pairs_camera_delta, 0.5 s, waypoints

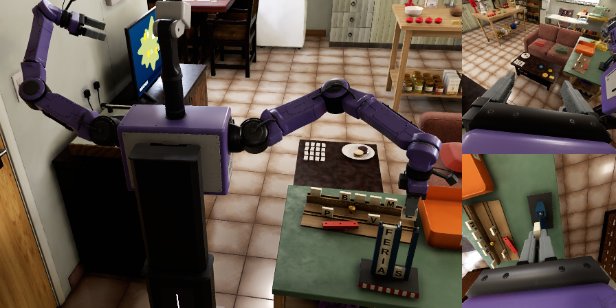R 529 164 1350, 3 85 53, -24 52 -82, 10. L -502 -477 1777, 88 21 44, 23 60 -76, 94. Base. Camera 1148, -3 -86 -52

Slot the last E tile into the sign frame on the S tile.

R: position x=+2 y=+7 z=-6 rotation rx=-0.4 ry=+2.6 rz=+1.4 grip=-10 | L: position x=+0 y=+0 z=+1 | base forward=+0 left=+0 turn_left=+0.0
